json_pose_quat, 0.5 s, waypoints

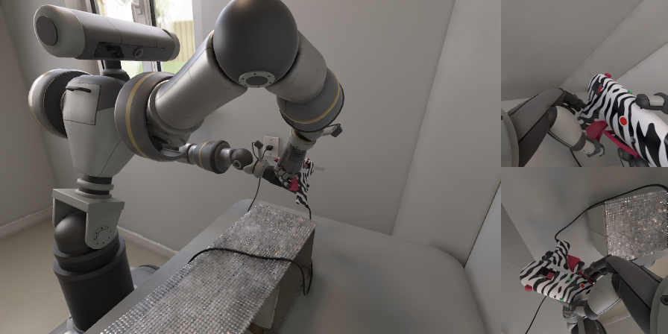R 403 -396 252, 70 56 -44, -51 -3 -86, 34, tips 14 14 104, 18 62 105, 3 61 105, -10 56 102, -23 59 92. L 426 -421 181, -54 -83 -16, -83 49 28, 66, tips 13 -2 106, 18 -78 106, 3 -82 105, -10 -81 102, -24 -81 89. Camera -242 -615 516, 82 43 -38, 47 -88 1
{"right": {"position": [0.403, -0.396, 0.252], "rotation": [0.506, -0.700, 0.479, -0.155], "gripper": 0.034, "thumb": [0.014, 0.014, 0.104], "index": [0.018, 0.062, 0.105], "middle": [0.003, 0.061, 0.105], "ring": [-0.010, 0.056, 0.102], "little": [-0.023, 0.059, 0.092]}, "left": {"position": [0.426, -0.421, 0.181], "rotation": [0.608, 0.455, -0.611, 0.222], "gripper": 0.066, "thumb": [0.013, -0.002, 0.106], "index": [0.018, -0.078, 0.106], "middle": [0.003, -0.082, 0.105], "ring": [-0.010, -0.081, 0.102], "little": [-0.024, -0.081, 0.089]}}

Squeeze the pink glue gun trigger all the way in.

{"right": {"gripper": 0.020, "thumb": [0.014, 0.045, 0.094], "index": [0.018, 0.048, 0.101], "middle": [0.004, 0.048, 0.101], "ring": [-0.010, 0.055, 0.101], "little": [-0.023, 0.060, 0.091]}, "left": {"rotation": [0.607, 0.456, -0.612, 0.222], "gripper": 0.067, "thumb": [0.013, -0.002, 0.105], "index": [0.018, -0.078, 0.105], "middle": [0.003, -0.078, 0.105], "ring": [-0.010, -0.078, 0.102], "little": [-0.023, -0.076, 0.091]}}
